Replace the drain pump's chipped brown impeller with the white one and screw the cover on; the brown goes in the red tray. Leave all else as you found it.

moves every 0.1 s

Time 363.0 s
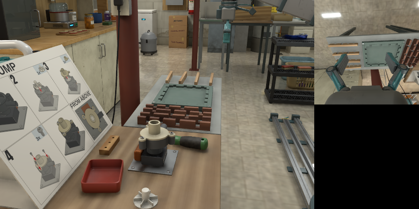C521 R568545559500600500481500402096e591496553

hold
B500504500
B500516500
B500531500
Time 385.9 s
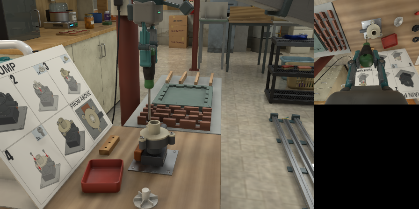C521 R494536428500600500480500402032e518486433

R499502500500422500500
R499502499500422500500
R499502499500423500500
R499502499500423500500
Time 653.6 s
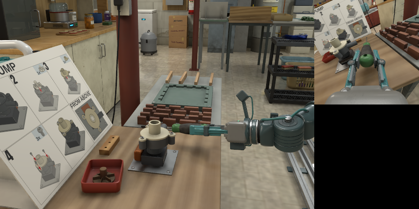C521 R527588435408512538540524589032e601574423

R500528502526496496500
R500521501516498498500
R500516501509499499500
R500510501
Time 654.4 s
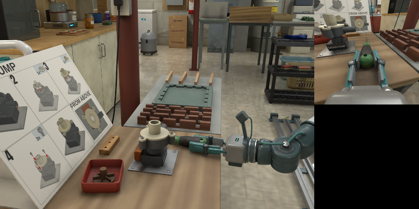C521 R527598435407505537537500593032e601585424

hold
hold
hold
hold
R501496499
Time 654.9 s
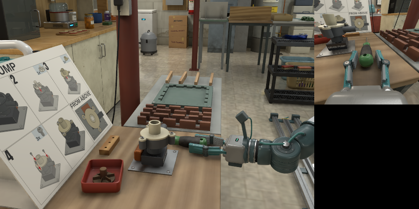C521 R527598435407506537537500593048e601586424

R502492499
R503484499
R504477499500500500522
R505467498
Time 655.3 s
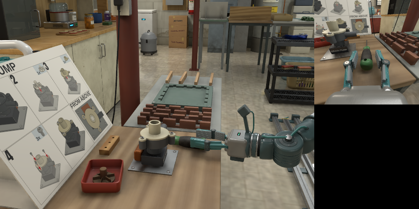C521 R528592435407506537537500593050e602582424

R507460497
R508454496
R509451496
R509453496
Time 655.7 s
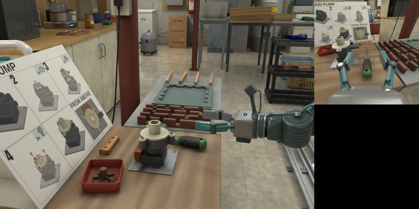C521 R530577434407506537537500593070e605569424

R508457497
R506467498
R504476498
R503487499
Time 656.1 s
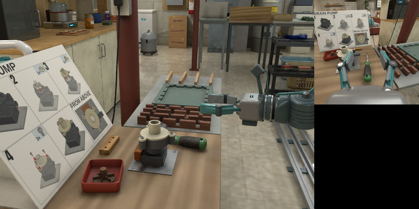C521 R532566433407506537537500593070e607559423

hold
hold
hold
hold
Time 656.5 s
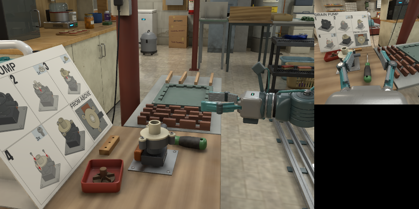C521 R533565433407506537537500593070e608558423

hold
hold
hold
hold
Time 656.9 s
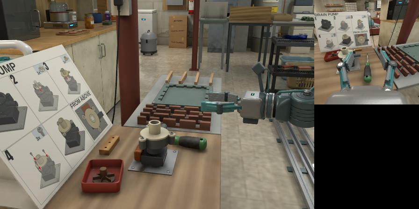C521 R533565433407505537537500593070e608558423

done
